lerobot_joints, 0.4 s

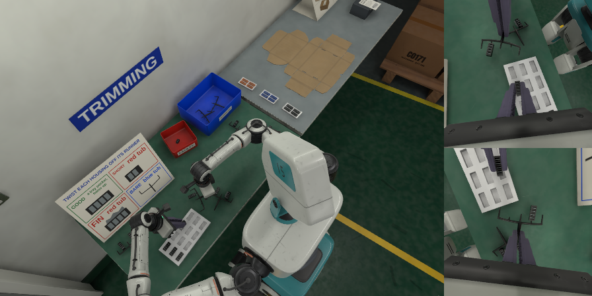R joints 80 4 -80 91 80 -99 18, 404 48 859, 0 0 -100, 91 -40 0, 6. L joints 102 59 -113 102 120 -70 118, 407 216 854, -19 -41 -89, -98 13 14, 13. Torso joints 302. Base. Camera 23 319 2141, 33 -34 -88, -77 -63 -4
{"right_j1.pos": 79.6, "right_j2.pos": 4.5, "right_j3.pos": -80.0, "right_j4.pos": 90.8, "right_j5.pos": 79.5, "right_j6.pos": -99.3, "right_j7.pos": 18.4, "right_grip.pos": 4, "left_j1.pos": 101.8, "left_j2.pos": 59.4, "left_j3.pos": -112.8, "left_j4.pos": 102.1, "left_j5.pos": 120.4, "left_j6.pos": -70.5, "left_j7.pos": 117.6, "left_grip.pos": 10, "t1.pos": 301.6, "forward.pos": 0.0, "left.pos": 0.0, "turn_left.pos": 0.0}

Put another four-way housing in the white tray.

{"right_j1.pos": 79.6, "right_j2.pos": 4.4, "right_j3.pos": -80.0, "right_j4.pos": 90.8, "right_j5.pos": 79.5, "right_j6.pos": -99.3, "right_j7.pos": 18.4, "right_grip.pos": 0, "left_j1.pos": 101.6, "left_j2.pos": 76.5, "left_j3.pos": -113.3, "left_j4.pos": 110.8, "left_j5.pos": 113.2, "left_j6.pos": -62.9, "left_j7.pos": 118.7, "left_grip.pos": 0, "t1.pos": 301.6, "forward.pos": 0.0, "left.pos": 0.0, "turn_left.pos": 0.0}
